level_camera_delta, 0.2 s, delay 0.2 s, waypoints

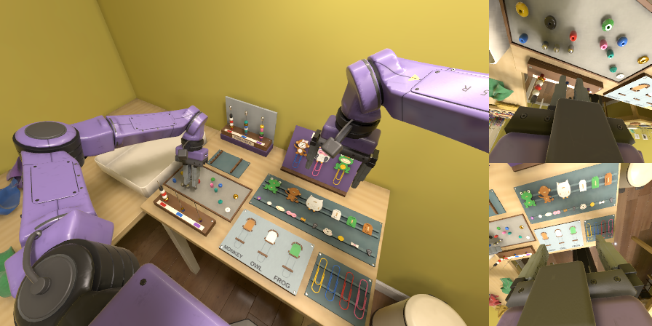R 198 366 312, 0 100 0, 85 0 -53, 94. L -183 582 449, -13 91 -40, 96 0 -29, 19. Base. Camera 653, 0 74 68, 100 0 0

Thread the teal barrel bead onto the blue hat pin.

R500500500 L538518505500485500500 B500500500
